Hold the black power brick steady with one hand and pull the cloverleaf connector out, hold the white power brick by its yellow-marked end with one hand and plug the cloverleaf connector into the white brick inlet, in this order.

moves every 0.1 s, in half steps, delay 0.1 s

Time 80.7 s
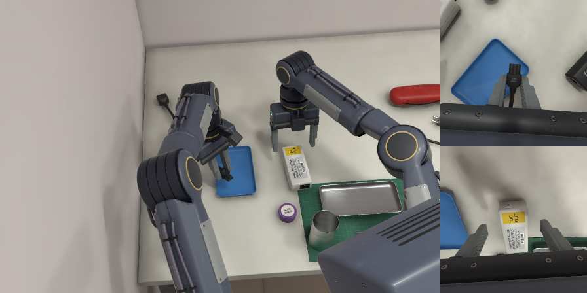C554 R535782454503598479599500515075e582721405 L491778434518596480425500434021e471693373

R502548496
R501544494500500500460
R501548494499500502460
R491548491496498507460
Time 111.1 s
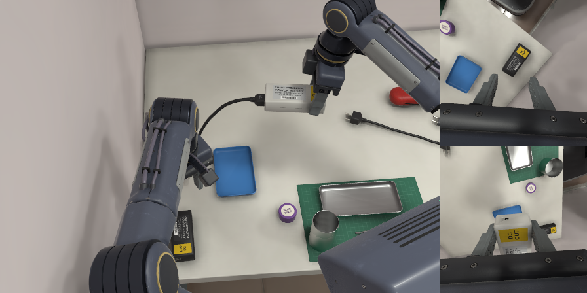C554 R538707430485599502491500400052e600676378 L473733393500600500417500444050e467661315

R500486496
hold
hold
hold
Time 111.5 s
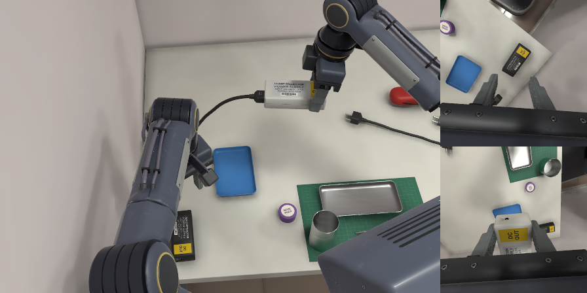C554 R538706430485599502492501400052e600676378 L473733393500600500417500444050e467661316

hold
hold
R503496499
hold
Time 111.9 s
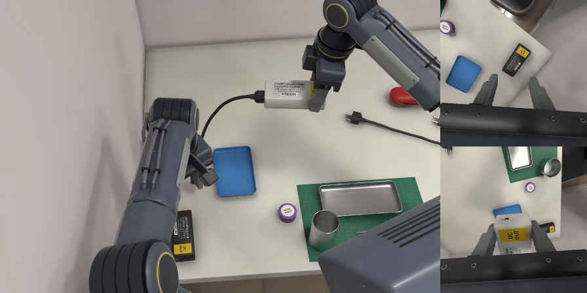C554 R538706430485599502492501400052e600676378 L473733393500600500417500444050e467661316

hold
hold
hold
hold
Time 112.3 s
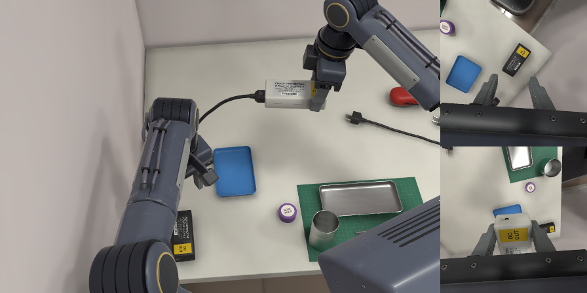C554 R538706430485599502492501400052e600676378 L473733393500600500417500444050e467661316

hold
hold
hold
hold
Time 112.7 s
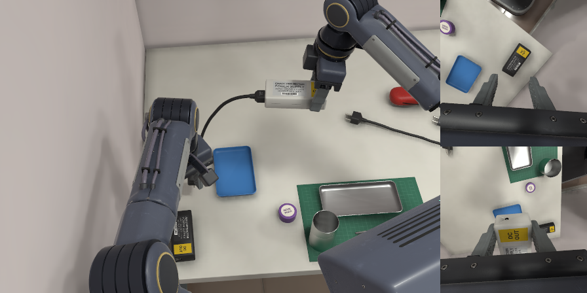C554 R538706430485599502492501400052e600676378 L473733393500600500417500444050e467661316

hold
hold
hold
hold
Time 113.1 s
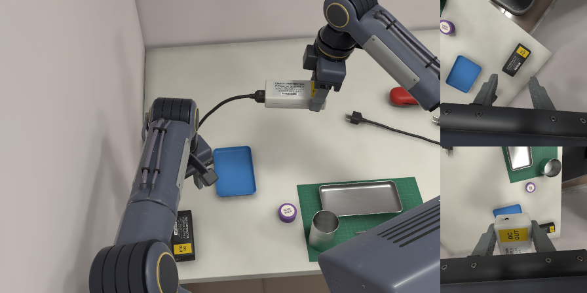C554 R538706430485599502492501400052e600676378 L473733393500600500417500444050e467661316

hold
hold
hold
hold
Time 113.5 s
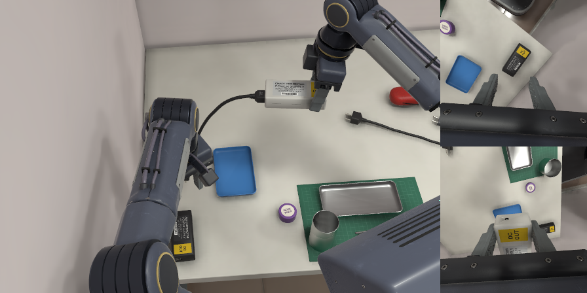C554 R538706430485599502492501400052e600676378 L473733393500600500417500444050e467661316

hold
hold
hold
hold
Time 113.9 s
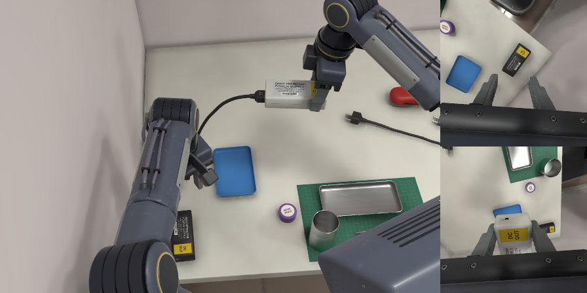C554 R538706430485599502492501400052e600676378 L473733393500600500417500444050e467661316

hold
hold
hold
hold
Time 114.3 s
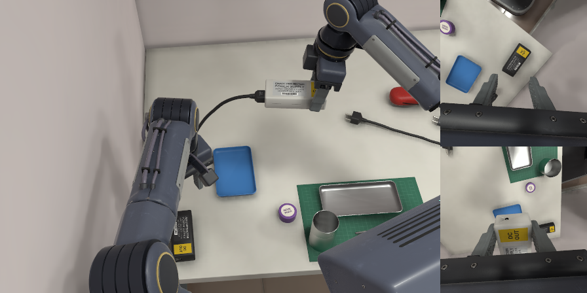C554 R538706430485599502492501400052e600676378 L473733393500600500417500444050e467661316

hold
hold
hold
hold
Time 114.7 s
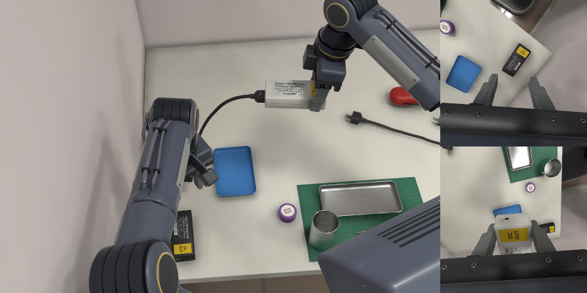C554 R538706430485599502492501400052e600676378 L473733393500600500417500444050e467661316

hold
hold
hold
hold
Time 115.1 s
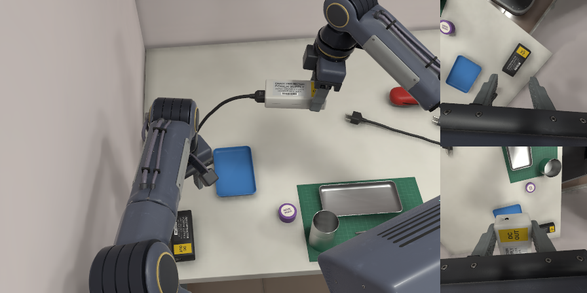C554 R538706430485599502492501400052e600676378 L473733393500600500417500444050e467661316

hold
hold
hold
hold
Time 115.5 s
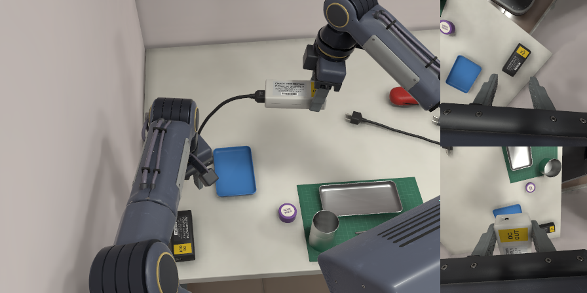C554 R538706430485599502492501400052e600676378 L473733393500600500417500444050e467661316

hold
hold
hold
hold
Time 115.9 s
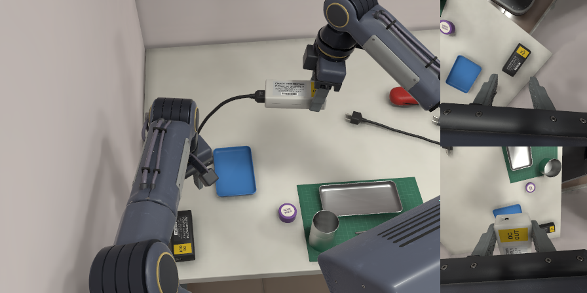C554 R538706430485599502492501400052e600676378 L473733393500600500417500444050e467661316

hold
hold
hold
hold
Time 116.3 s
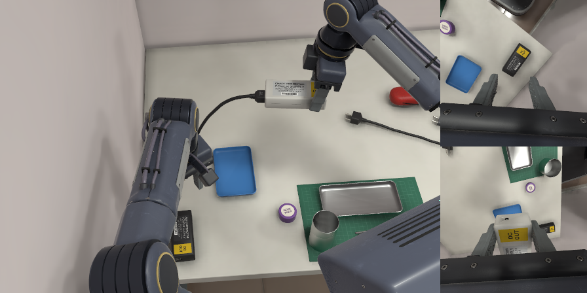C554 R538706430485599502492501400052e600676378 L473733393500600500417500444050e467661316

hold
R507492499498496504500
R513488500498492504500
R521484502498490504500
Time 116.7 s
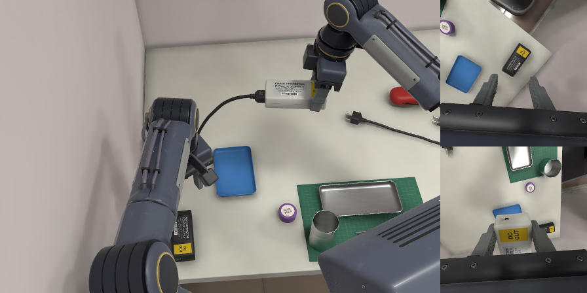C554 R539705431484599501494500400052e600676378 L473733393500600500417500444050e467661316

R525480504501486503500
R529478506501482503500
R529478506501478503500
R529482504499472502500
